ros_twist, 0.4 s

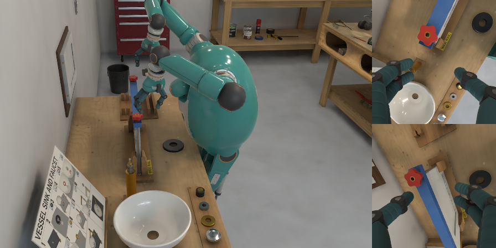R 303 -120 387, 24 -11 -97, -91 32 -26, 63, tips 0 -41 145, 12 40 146, -12 39 146. L 322 292 386, 17 -20 -97, -92 -39 -8, 63, tips 0 41 146, 12 -40 147, -12 -40 146. Base. Camera 420 1564 1069, -16 -84 -51, -98 17 3

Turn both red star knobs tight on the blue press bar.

right_twist: {linear: {x: -0.084, y: 0.038, z: 0.017}, angular: {x: -0.13, y: -0.29, z: 0.00}}
right_gripper: {position: 0.064}
right_thumb: {thumb_x: 0.000, thumb_y: 0.000, thumb_z: 0.000}
right_index: {index_x: 0.000, index_y: 0.000, index_z: 0.000}
right_middle: {middle_x: 0.000, middle_y: 0.000, middle_z: 0.000}
left_twist: {linear: {x: -0.058, y: 0.070, z: 0.019}, angular: {x: -0.24, y: -0.21, z: 0.00}}
left_gripper: {position: 0.064}
left_thumb: {thumb_x: 0.000, thumb_y: 0.000, thumb_z: 0.000}
left_index: {index_x: 0.000, index_y: 0.000, index_z: 0.000}
left_middle: {middle_x: 0.000, middle_y: 0.000, middle_z: 0.000}
cmd_vel: {linear: {x: 0.000, y: 0.000}, angular: {z: 0.000}}
